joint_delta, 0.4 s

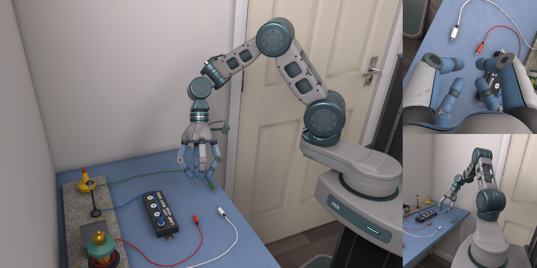R joints 81 -24 32 105 -44 47 1, 414 -334 107, 28 43 -86, 89 -45 7, 34, tips 0 -26 158, 26 0 158, 0 26 157, -27 0 157. Torso joints 585. Camera 881 338 699, -50 -72 -48, -82 57 1

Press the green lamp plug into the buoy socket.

R466650628397362612745501t500501499i500500500m500501500r499500500
